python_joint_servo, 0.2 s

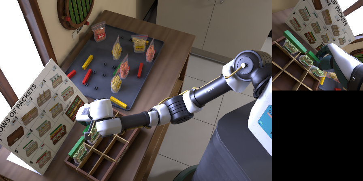R joints 31 16 77 -14 -91 37, 522 -432 963, -21 -4 -98, 65 -75 -11, 8, tips 17 37 125, 21 62 124, 4 59 122, -10 40 66, -21 39 59. Torso joints 441. Base. Camera 623 180 2044, -27 -51 -82, -89 45 0
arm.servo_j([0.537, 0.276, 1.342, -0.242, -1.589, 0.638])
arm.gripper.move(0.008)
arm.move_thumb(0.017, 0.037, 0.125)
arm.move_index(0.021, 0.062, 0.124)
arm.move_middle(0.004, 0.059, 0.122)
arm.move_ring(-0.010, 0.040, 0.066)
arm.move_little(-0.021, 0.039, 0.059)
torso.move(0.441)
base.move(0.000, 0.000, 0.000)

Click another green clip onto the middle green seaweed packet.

arm.servo_j([0.552, 0.282, 1.310, -0.210, -1.602, 0.640])
arm.gripper.move(0.000)
arm.move_thumb(0.018, 0.063, 0.114)
arm.move_index(0.021, 0.051, 0.121)
arm.move_middle(0.004, 0.049, 0.117)
